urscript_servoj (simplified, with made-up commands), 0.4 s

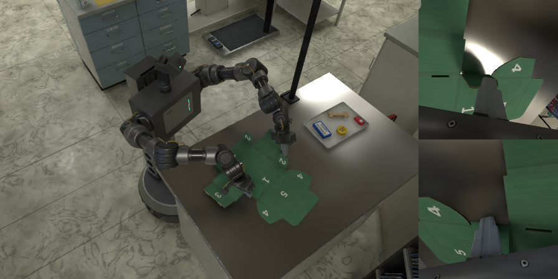R joints 120 13 -117 72 -57 19 65, 701 -119 16, 39 19 -90, -92 4 -39, 0. L joints 125 10 -121 61 -63 29 54, 710 144 79, 39 -13 -91, 92 -3 39, 0. Torso joints 615. Base. Camera 1059 -792 1423, -40 45 -80, 75 66 -1
right: servoj([2.0903, 0.2341, -2.0410, 1.2552, -1.0027, 0.3368, 1.1321])
right: rq_move(255)
left: servoj([2.1851, 0.1660, -2.1070, 1.0695, -1.1053, 0.5000, 0.9460])
left: rq_move(255)
set_torso([0.615])
set_base([0.000, 0.000, 0.0000])

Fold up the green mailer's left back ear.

right: servoj([2.1249, 0.2485, -2.0444, 1.2365, -1.0421, 0.4191, 1.1018])
right: rq_move(206)
left: servoj([2.1066, 0.1529, -2.0447, 1.1148, -0.9895, 0.4618, 1.0404])
left: rq_move(254)
set_base([0.000, 0.000, -0.0006])
